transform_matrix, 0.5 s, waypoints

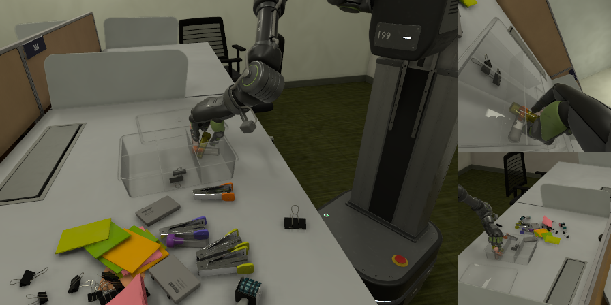R 560 -194 46, -9 -33 -94, 60 -77 21, 15, tips 17 28 114, 19 69 113, 6 50 68, -12 46 61, -26 44 56. Camera 912 377 381, -52 -70 -49, -79 61 -3
matrix: 0.796 0.599 -0.092 0.560 0.544 -0.773 -0.327 -0.194 -0.267 0.210 -0.941 0.046; gripper: 0.015; thumb: 0.017 0.028 0.114; index: 0.019 0.069 0.113; middle: 0.006 0.050 0.068; ring: -0.012 0.046 0.061; little: -0.026 0.044 0.056

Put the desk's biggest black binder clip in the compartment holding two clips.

matrix: 0.794 0.600 -0.098 0.560 0.544 -0.773 -0.327 -0.193 -0.272 0.206 -0.940 0.061; thumb: 0.017 0.029 0.114; index: 0.018 0.072 0.113; middle: 0.006 0.050 0.070; ring: -0.012 0.046 0.063; little: -0.026 0.044 0.058
